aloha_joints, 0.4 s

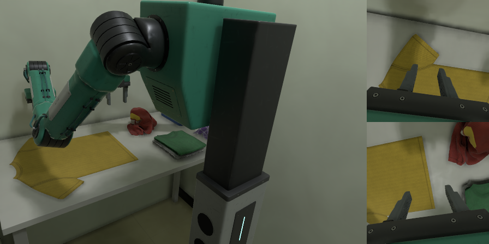R joints 59 9 -66 90 56 -106 69, 565 35 210, 1 -1 -100, 0 -100 1, 68. L joints 36 17 -11 78 20 -101 7, 707 322 145, 19 0 -98, -1 -100 0, 40. Torso joints 750. Base. Camera -491 520 603, 70 -60 -38, -62 -78 9
[0.636, 0.293, -0.197, 1.368, 0.356, -1.756, 0.119, 0.37, 1.024, 0.155, -1.147, 1.563, 0.986, -1.848, 1.204, 0.62, 0.750, 0.000, 0.000, 0.000]

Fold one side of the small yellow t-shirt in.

[0.676, 0.289, -0.208, 1.223, 0.353, -1.690, 0.080, 0.34, 1.025, 0.103, -1.204, 1.340, 0.927, -1.679, 1.090, 0.41, 0.750, 0.000, 0.000, 0.000]
